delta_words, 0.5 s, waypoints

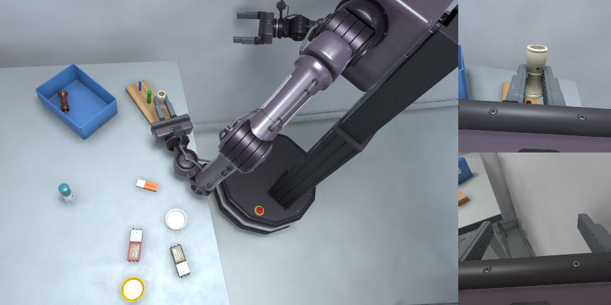R 234 883 918, -95 30 11, 13 4 99, 110. L -6 896 587, -41 -8 91, 91 -1 41, 19. Camera 1001, 20 88 43, 98 -22 0

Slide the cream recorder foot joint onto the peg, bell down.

R right 0 tipaway 0 L left 4 down 8 tipnear 2 close 1
